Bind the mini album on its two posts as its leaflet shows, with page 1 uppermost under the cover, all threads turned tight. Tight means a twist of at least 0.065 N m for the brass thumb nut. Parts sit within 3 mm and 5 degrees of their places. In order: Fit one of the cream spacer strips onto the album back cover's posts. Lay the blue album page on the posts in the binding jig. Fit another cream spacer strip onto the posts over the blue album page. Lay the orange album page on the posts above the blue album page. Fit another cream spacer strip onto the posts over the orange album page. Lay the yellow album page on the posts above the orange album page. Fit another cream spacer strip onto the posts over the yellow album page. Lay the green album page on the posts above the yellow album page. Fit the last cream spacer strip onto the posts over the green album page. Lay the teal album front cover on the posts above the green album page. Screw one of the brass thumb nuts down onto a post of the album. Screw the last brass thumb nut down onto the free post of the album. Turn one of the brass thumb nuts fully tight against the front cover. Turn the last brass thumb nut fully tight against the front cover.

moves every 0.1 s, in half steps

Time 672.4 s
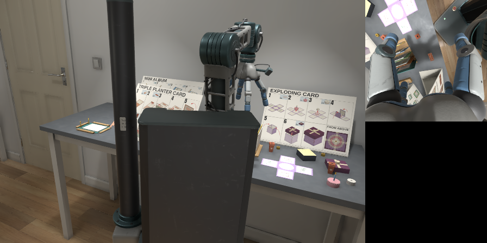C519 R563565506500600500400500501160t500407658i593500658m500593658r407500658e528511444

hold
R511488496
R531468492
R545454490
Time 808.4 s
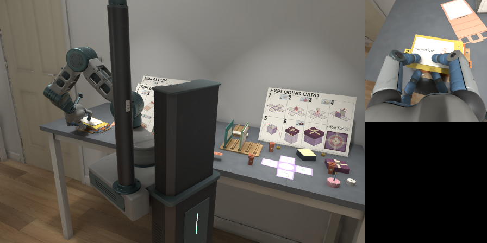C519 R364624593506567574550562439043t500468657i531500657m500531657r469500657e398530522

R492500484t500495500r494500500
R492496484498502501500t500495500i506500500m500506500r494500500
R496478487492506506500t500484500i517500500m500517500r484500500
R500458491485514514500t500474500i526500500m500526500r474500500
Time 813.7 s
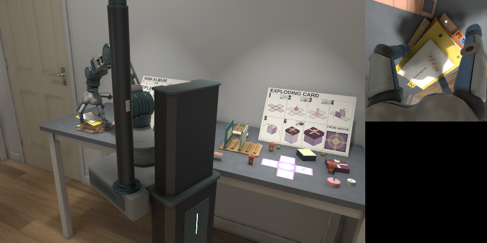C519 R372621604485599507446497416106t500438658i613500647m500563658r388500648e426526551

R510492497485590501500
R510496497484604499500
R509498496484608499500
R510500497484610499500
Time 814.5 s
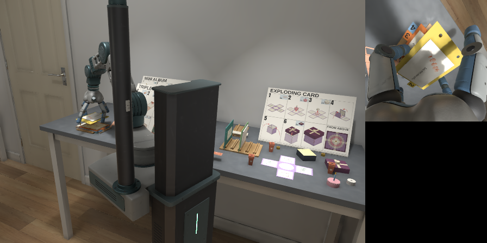C519 R377619602493600503416492553106t500438658i611500648m500563658r388500648e422525548

R510502497490612498500
R510502497492612497500
R510504497494612496500
R510506497496610495500
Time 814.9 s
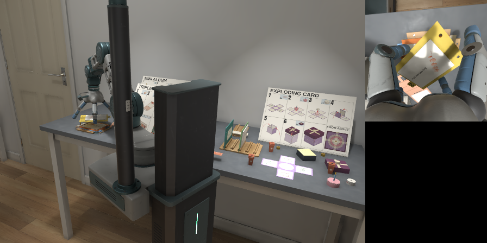C519 R379620601497600502482498598106t500438658i611500648m500563658r388500648e419525547

R510508497496604495500
R507506497496576497500
R505504497499544498500
R502500499499518498500
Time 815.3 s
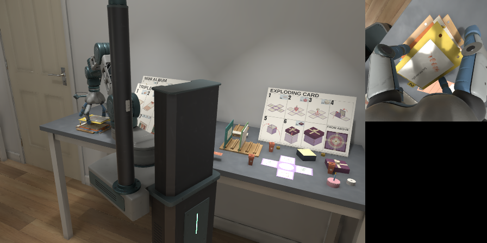C519 R381621601500600500538500592106t500438658i611500648m500563658r388500648e417526546

R500500500
R501500502500500500500
hold
hold
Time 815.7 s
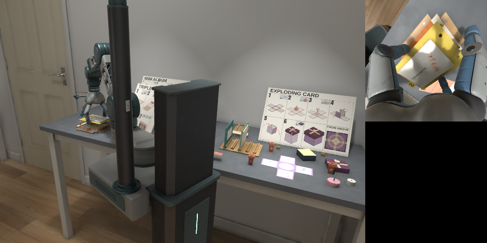C519 R381621601500600500541500591106t500438658i611500648m500563658r388500648e417526546

R490502498
R481504498
R477506498500500500500
R479506499
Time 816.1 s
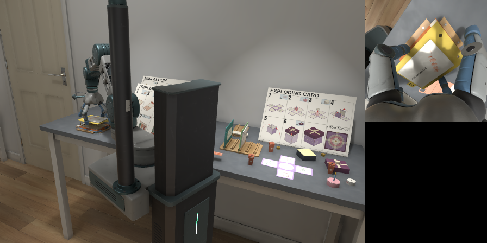C519 R378622601500600500541500591106t500438658i611500648m500563658r388500648e415527547

R488506499
R496506500
R500508500
R500508500
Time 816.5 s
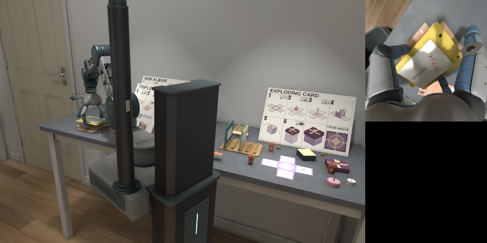C519 R376623601500600500541500591106t500438658i611500648m500563658r388500648e414528547

R500510500
R500512500
R500516500
R500518500
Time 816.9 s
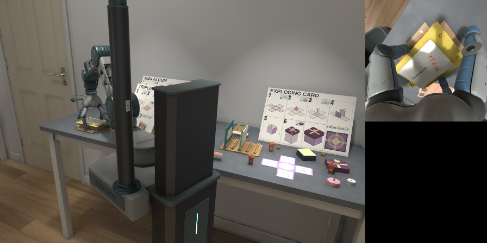C519 R376626601500600500541500591106t500438658i611500648m500563658r388500648e413529548

R500520500
R500518500
R502512499
hold
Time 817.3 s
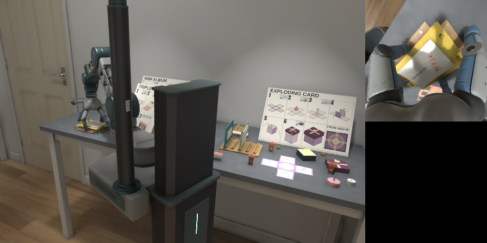C519 R376630601500600500541500591106t500438658i611500648m500563658r388500648e413530549

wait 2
Rt500502500m500498500
Rt500501500m500501500
Rt500498500m500502500
Rt500495500m500504500
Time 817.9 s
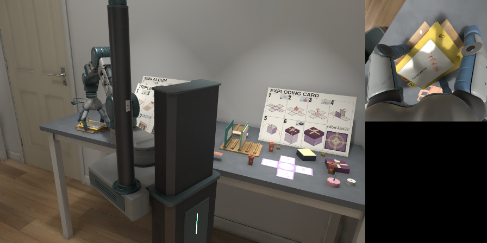C519 R376630601500600500541500591109t500437658i611500648m500565658r388500648e413530549

Rt500488500i504500498m500510500r496500498
Rt500489500i508500494m500510500r492500494
Ri509500493r491500493
Ri507500494r493500494
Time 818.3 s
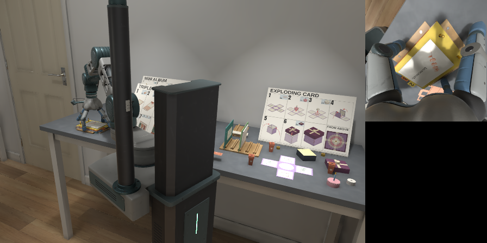C519 R376630601500600500541500591130t500425658i618500643m500574658r382500643e413530549

R500494500i505500495r495500496
R500486500r497500497
R500470500t500501500i502500498m500497500
R500452500500502500500t500503500i497500503m500495500r503500503
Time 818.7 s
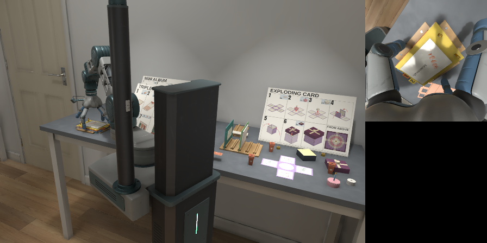C519 R376626601500600500541500591129t500425658i623500639m500574658r377500639e413529548

R502426499500504500500t500501500i501500499m500498500r499500499
R506400499500508500500t500504500i497500503m500495500r503500503
R513380500500510500500t500501500i502500498m500501500r498500498
R523376498499514498500i502500498
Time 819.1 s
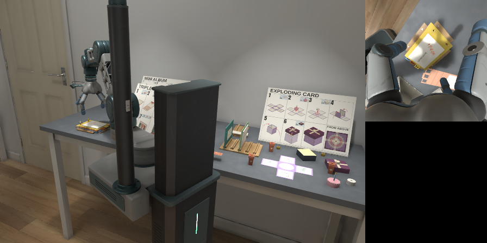C519 R378604601500600501546500589124t500428658i622500640m500571658r378500640e417524543

R536378496497516499500
R548382494497518499500
R564388494499518498500
R576398492500518500500e550474480
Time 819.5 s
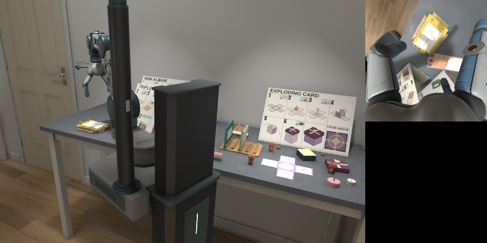C519 R389579599500600500557500582125t500428658i624500638m500572658r376500638e425518537

R589408491500520500500
R602420491497522499500
R609434487497522499500
R615446485497522499500
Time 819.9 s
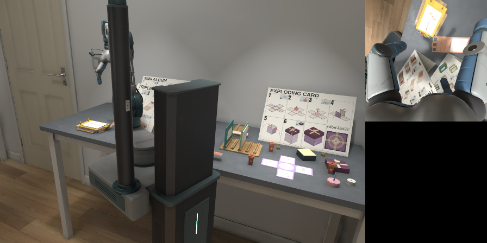C519 R410563596499600500569500572125t500428658i624500638m500572658r376500638e436513532

R624458485499524498500
R626468486499526498500
R626476486499526498500
R628482485497524499500
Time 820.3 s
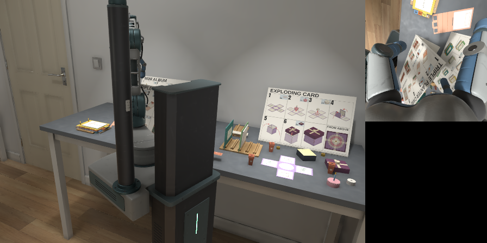C519 R437557593500600500581500559125t500428658i624500638m500572658r376500638e447510524

R630490484497526499500
R628496485499526498500
R628500485499526498500
R630504484500526500500
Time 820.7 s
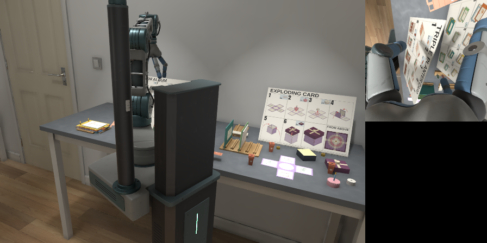C519 R464556589500600500591500542125t500428658i624500638m500572658r376500638e455510520

R630508484500526500500
R627510483499526498500
R627510483499526498500
R627514483499526498500
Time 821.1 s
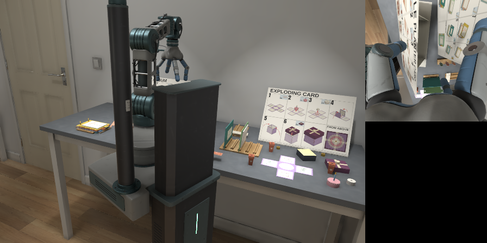C519 R491558585499600500597501524125t500428658i624500638m500572658r376500638e463510520

R626516486499526498500
R626520490499526498500
R627520497502526499500
R628518503502524499500
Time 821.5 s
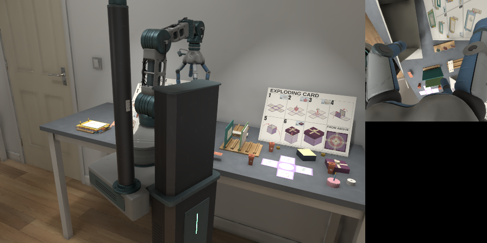C519 R518562583499600500600501505125t500428658i624500638m500572658r376500638e474510525

R628518507501524497500
R627520510499524498500
R625522511500522500500
R625528511502520499500
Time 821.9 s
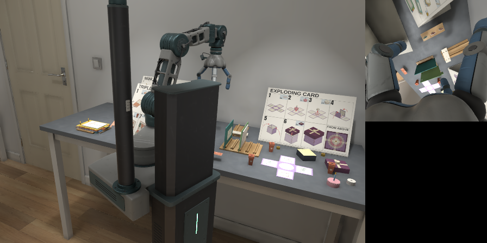C519 R542566584499600499600501490126t500428658i624500638m500572658r376500638e492514534

R621538511502520499500
R616548511502520499500e594534524
R608564512501518497500e591534514
R598580510501516497500e582534509
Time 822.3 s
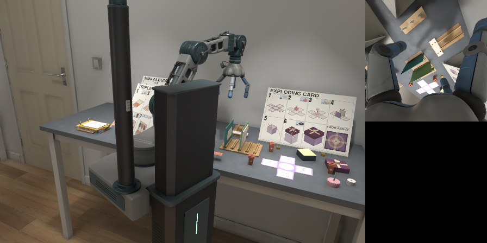C519 R567576586499600499597501476126t500428658i624500638m500572658r376500638e513521540

R578594509501514497500
R555606509502514499500
R532602507502510499500
R514582502502508499500
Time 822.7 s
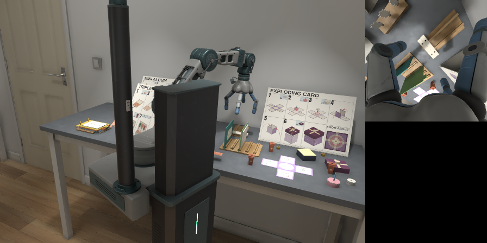C519 R580597587499600499594501466126t500428658i624500638m500572658r376500638e524529542

R502550504501504497500
R496520502
hold
hold
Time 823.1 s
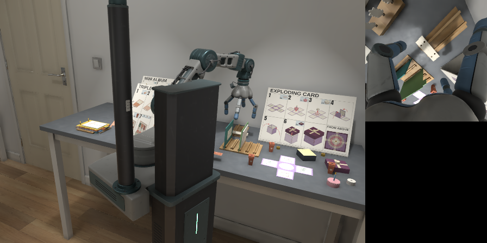C519 R580604587500600500594500465126t500428658i624500638m500572658r376500638e524529543

R498500501
hold
hold
R501504502
R504512503
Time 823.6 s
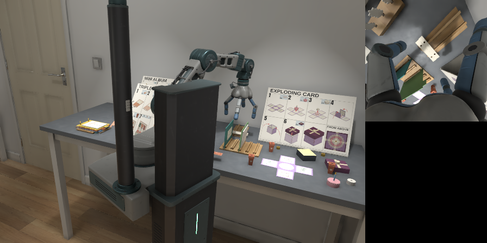C519 R581604587500600500594500465126t500428658i624500638m500572658r376500638e524529543

R503524501
R500534500
R500546500
R500556500
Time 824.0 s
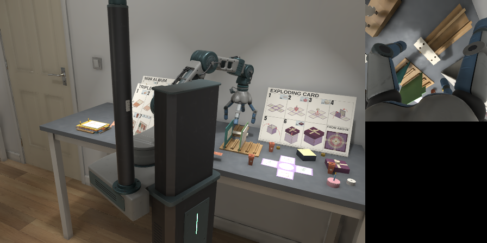C519 R581613587500600500594500465126t500428658i624500638m500572658r376500638e525531544

R500560500
R499560498
R500554500
R500548500
